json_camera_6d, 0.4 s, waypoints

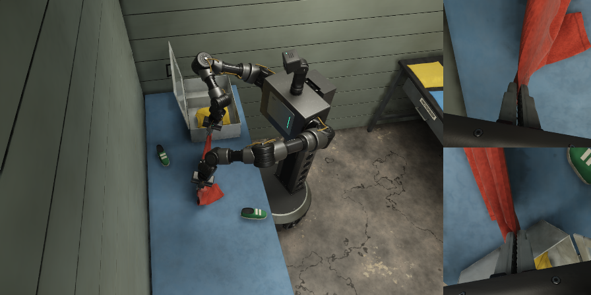R -76 -87 2025, -26 56 79, -96 -25 -14, 3. L -122 215 1795, -26 55 79, 96 25 14, 4. Base. Camera 1772, 0 -60 -80
{"right": {"position": [-0.076, -0.087, 2.025], "rotation": [-0.119, 0.791, -0.600, -0.960, -0.247, -0.136], "gripper": 0.003}, "left": {"position": [-0.122, 0.215, 1.795], "rotation": [0.123, -0.795, 0.594, 0.958, 0.251, 0.137], "gripper": 0.004}, "base": [0.000, 0.000, 0.000]}

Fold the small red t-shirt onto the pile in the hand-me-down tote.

{"right": {"position": [-0.107, -0.073, 2.050], "rotation": [-0.119, 0.790, -0.601, -0.943, -0.280, -0.182], "gripper": 0.003}, "left": {"position": [-0.152, 0.230, 1.820], "rotation": [0.122, -0.790, 0.600, 0.943, 0.281, 0.179], "gripper": 0.003}, "base": [0.000, 0.000, 0.001]}
